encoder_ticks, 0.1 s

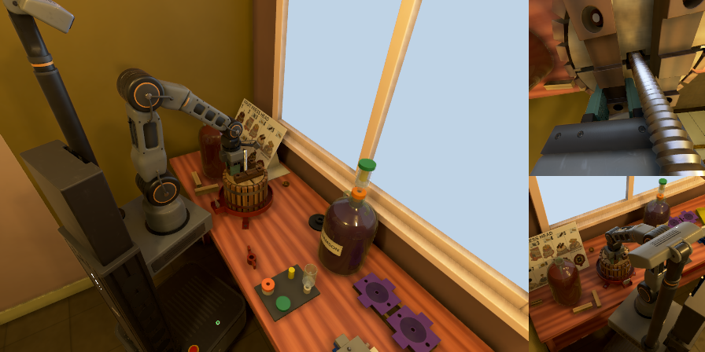R joints 13 -2 135 0 48 10, 348 -67 207, 0 0 -100, -38 -92 0, 29. Torso joints 477. Base. Camera -303 -705 874, 64 47 -61, 60 -80 2
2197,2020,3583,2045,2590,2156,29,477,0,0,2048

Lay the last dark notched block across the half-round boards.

2196,2021,3583,2045,2588,2157,38,477,0,0,2048
